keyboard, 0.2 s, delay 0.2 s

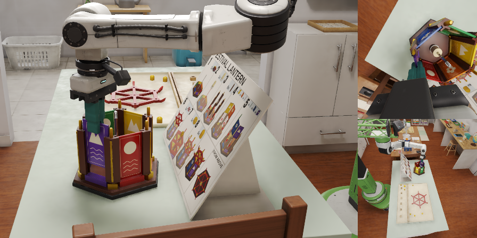R -172 398 883, -1 100 1, 49 0 87, 3. Base. Camera 557, 1 39 92, 100 -2 0

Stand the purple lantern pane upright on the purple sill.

> f7 x3
